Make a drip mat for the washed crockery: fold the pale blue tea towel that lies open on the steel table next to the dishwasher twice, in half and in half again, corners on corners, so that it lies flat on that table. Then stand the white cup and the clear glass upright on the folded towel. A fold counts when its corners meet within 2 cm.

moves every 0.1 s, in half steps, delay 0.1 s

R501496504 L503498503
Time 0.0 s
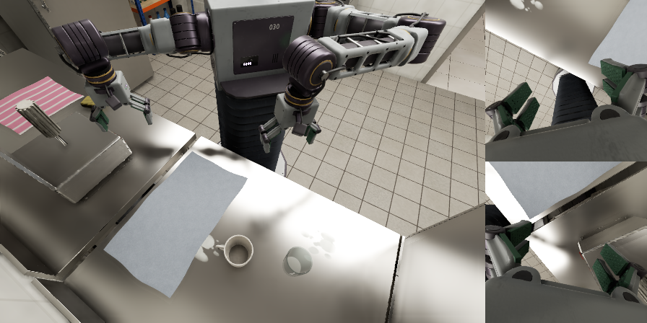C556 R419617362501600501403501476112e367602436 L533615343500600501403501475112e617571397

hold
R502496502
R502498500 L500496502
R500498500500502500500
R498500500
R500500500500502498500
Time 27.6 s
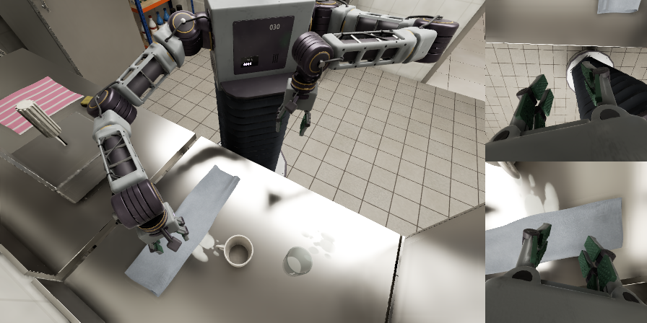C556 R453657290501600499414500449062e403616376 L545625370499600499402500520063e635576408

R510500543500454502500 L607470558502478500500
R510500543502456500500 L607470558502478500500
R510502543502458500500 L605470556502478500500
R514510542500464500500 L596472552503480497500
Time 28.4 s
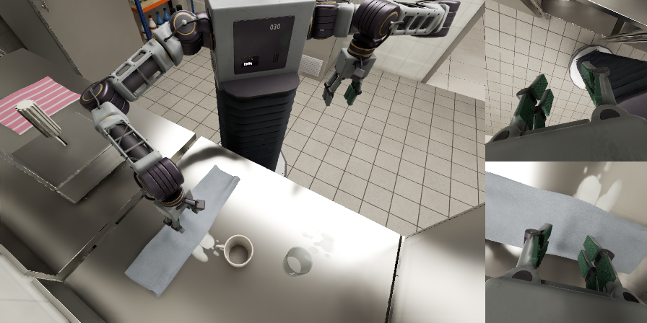C556 R458664308500600500449500414059e394617384 L582614390499600499400499494063e662578447

hold
R501500504
hold
hold
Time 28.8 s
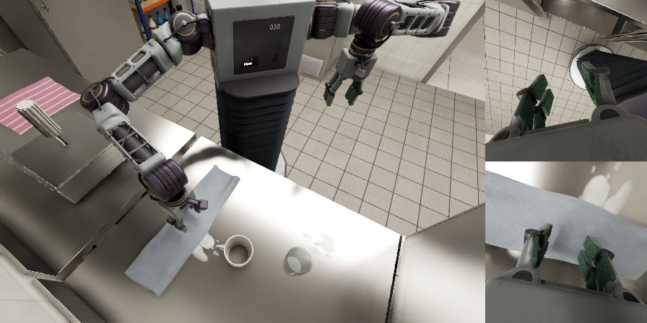C556 R459667309500600501449501414059e393617385 L582614390500600500400500494063e662579448

hold
hold
R500498500
hold
L500498502
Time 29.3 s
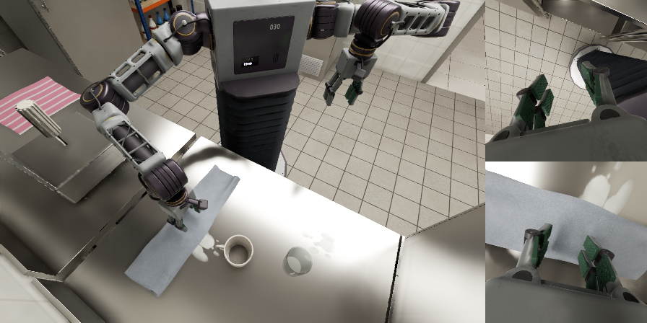C556 R459667309500600501449501414059e393617385 L582614390500600500400500494063e662579448

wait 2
R500498502
R502502502
R506504501
R508504500
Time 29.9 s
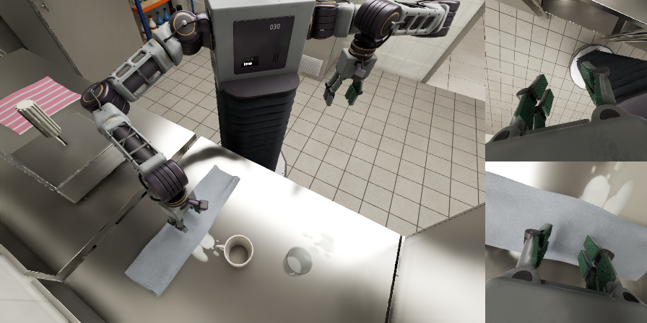C556 R460668309500600501449501414059e394617385 L582614390500600500400500494063e662579448

R507506503 L500498502
R505508503
R501508504
R500508502
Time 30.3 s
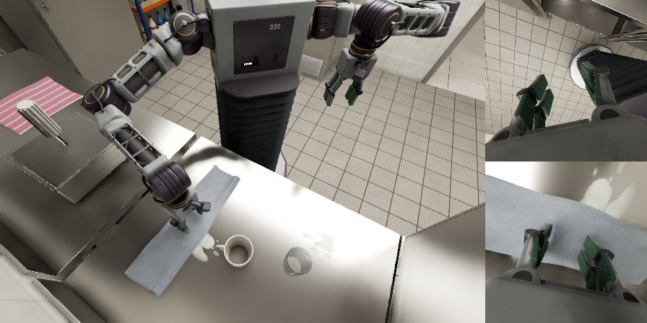C556 R461670309500600501449501414059e394618384 L582614390500600500400500494063e662579447

R500508502
R500508502
R500508502
R500508502
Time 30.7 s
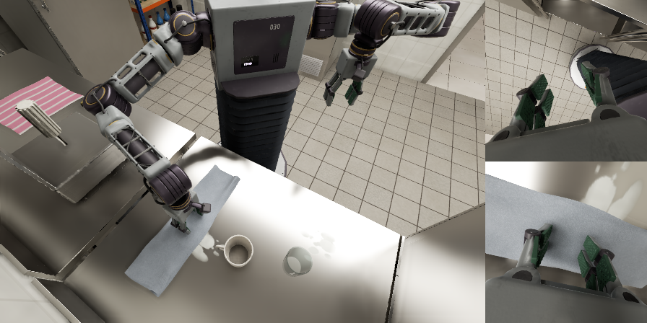C556 R461672309500600501449501414059e395619385 L582614390500600500400500494063e662579447

R500508502
R500508502
R500496502
hold
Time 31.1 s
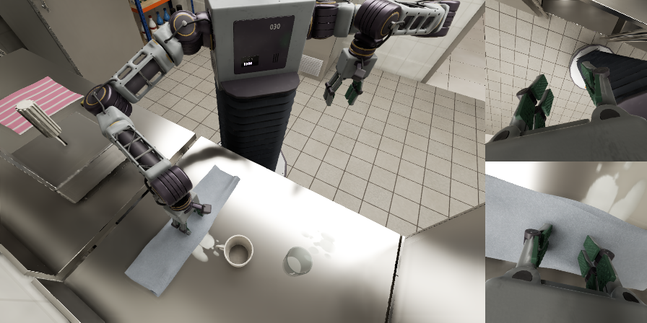C556 R461673309500600500449500414059e395620385 L582614390500600500400500494063e662579447

hold
R498498502
hold
hold
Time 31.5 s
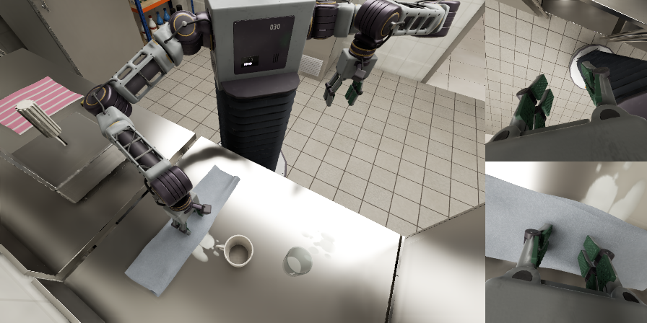C556 R461673308500600501449501414059e395620385 L582614390500600500400500494063e662579447

R500502502
R500506502500500500490
R501506504500500500490
R501506506500500500490
R501508506500500500490
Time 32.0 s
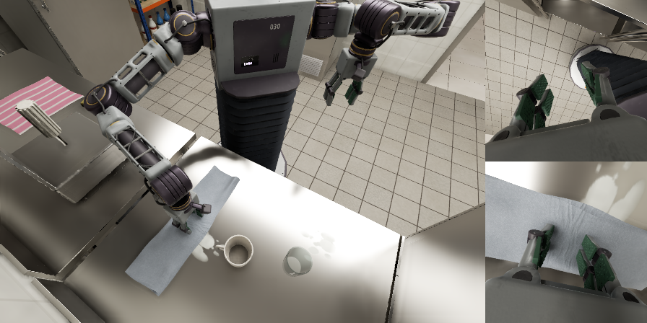C556 R461673309500600500449500414051e395620385 L582614390500600500400500494063e662579447

R501508506500500500490
R499508506500500500490
R499508506500500500490
R499510506500500500490
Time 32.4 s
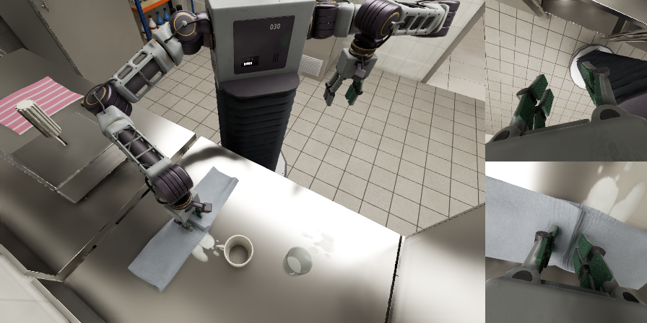C556 R461673309500600500449500414036e394620385 L582614390500600500400500494063e662579447

R501510506500500500490
R501510506500500500490
R501510506500500500490
R499508506500500500491
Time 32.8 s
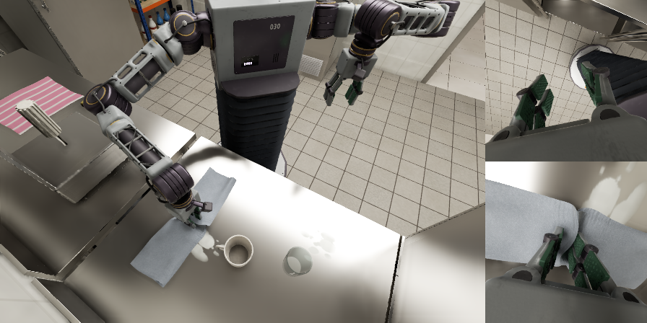C556 R462673310500600500449500414019e394620385 L582614390500600500400500494063e662579447

R499508506500500500492
R499508506502500500494
hold
hold
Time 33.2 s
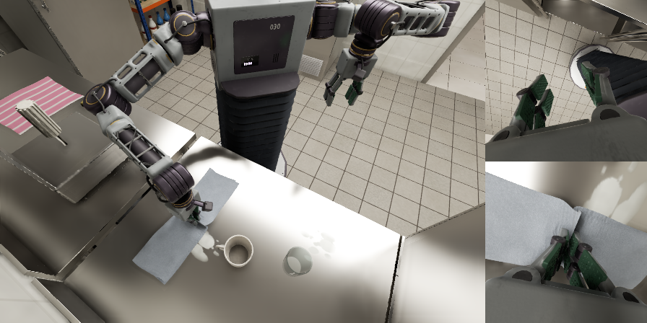C556 R462673310500600500449500414005e394620385 L582614390500600500400500494063e662579447

R501498506
R501486506500500502500
R500468502500500500490
R500450502500500500500
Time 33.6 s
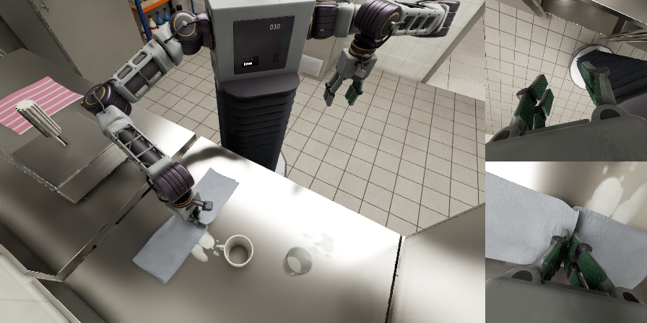C556 R462672311500600500449500414005e394619385 L582614390500600500400500494063e662579447

R501438504
R501430506
R502422508
R504416509
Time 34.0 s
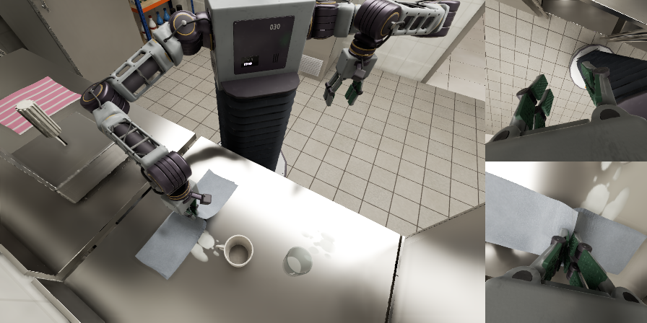C556 R462660311500600500449500414004e394617384 L582614390500600500400500494063e662579447

R504412509
R507414511e506466482
R509416514e499452486
R511416522e497446488
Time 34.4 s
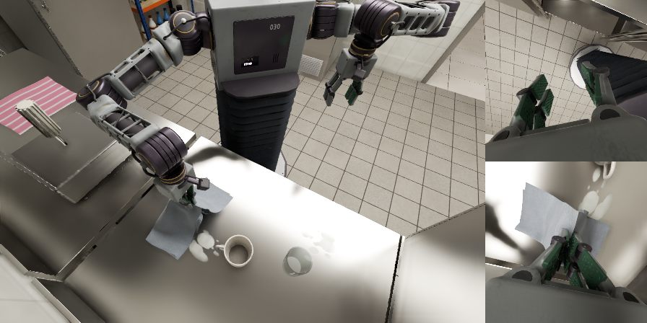C556 R463643312500600500449500414004e394611382 L582614390500600500400500494063e662579447

R515420529e500450490
R518424535500500500500e498446492
R523436540e501458494
R525448546e501466496
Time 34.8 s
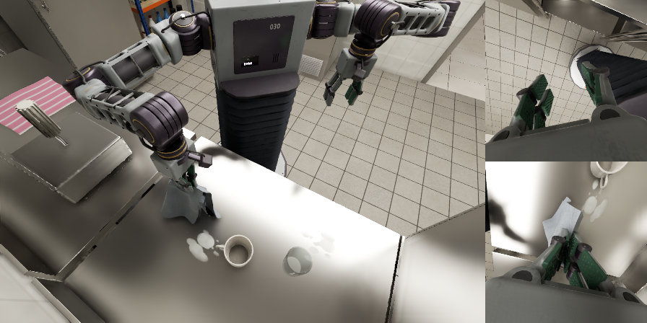C556 R466626318500600500449500414004e393599380 L582614390500600500400500494063e662579447

R530464551e500470498
R530478553
R526484543
R518490533
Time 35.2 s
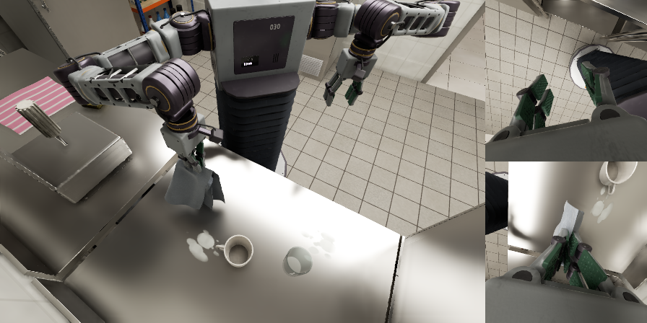C556 R472618328500600500449500414004e393593380 L582614390500600500400500494063e662579447

R510494518
hold
hold
R498498502
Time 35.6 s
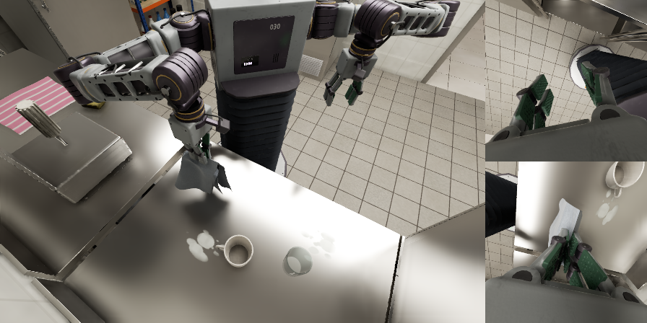C556 R475617332500600501449500414004e393593380 L582614390500600500400500494063e662579447

hold
hold
hold
hold
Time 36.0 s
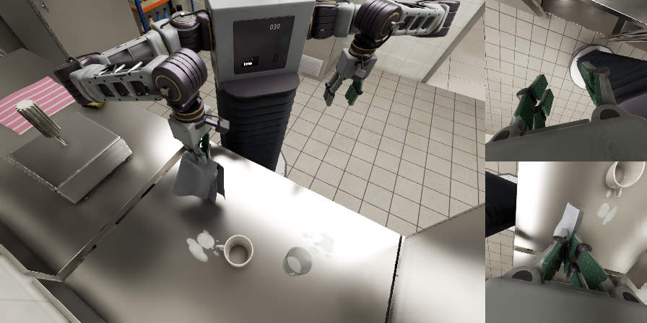C556 R474617332500600501449500414004e393593380 L582614390500600500400500494063e662579447

hold
hold
hold
hold
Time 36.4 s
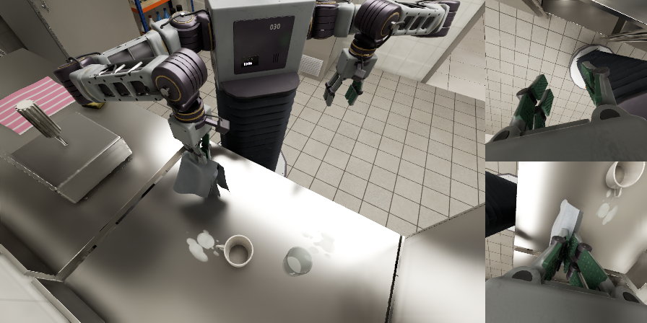C556 R474617332500600501449500414004e393593380 L582614390500600500400500494063e662579447

hold
hold
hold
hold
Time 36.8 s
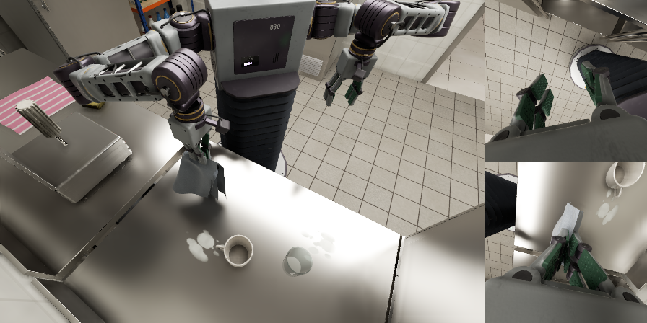C556 R474617332500600501449500414004e393593380 L582614390500600500400500494063e662579447

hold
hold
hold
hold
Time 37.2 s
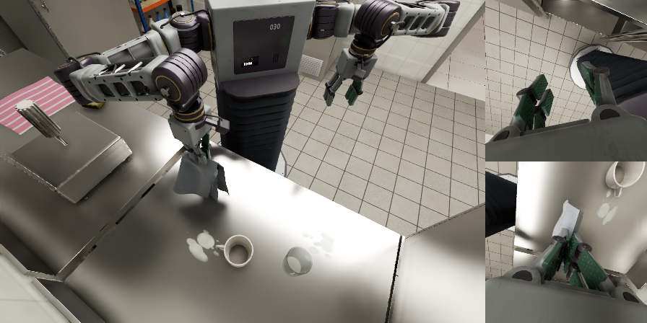C556 R474617332500600501449500414004e393593380 L582614390500600500400500494063e662579447

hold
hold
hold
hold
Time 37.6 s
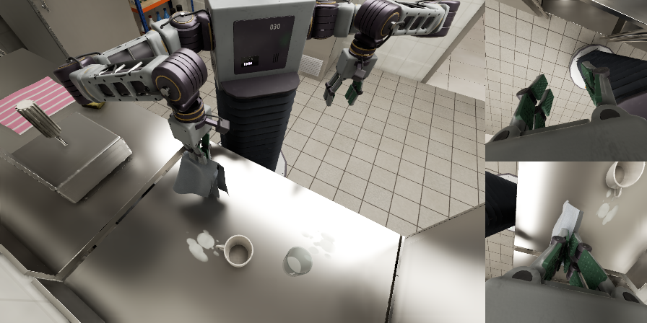C556 R474617332500600501449500414004e393593380 L582614390500600500400500494063e662579447

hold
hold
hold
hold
